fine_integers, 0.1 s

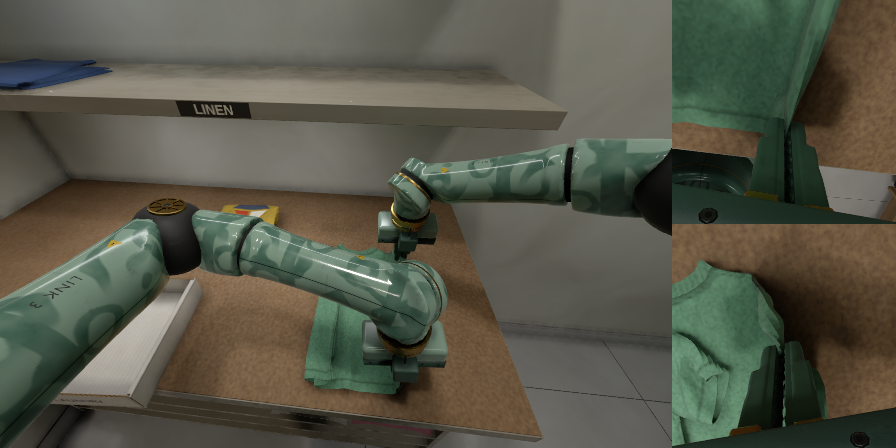R 601 -98 77, 17 -5 -98, -1 -100 5, 4. L 362 -81 51, 1 -13 -99, 1 -99 13, 3. Base. Head 6 40. Camera 179 8 515, 76 7 -65, 10 -100 0
60124,-9820,7713,30811,-51,2668,431,36197,-8108,5150,30085,149,148,265,0,0,0,981,7014

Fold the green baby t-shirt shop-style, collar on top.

60136,-7667,8229,30393,-150,3216,349,36187,-6928,5462,29299,97,123,96,2,7,5,977,7013
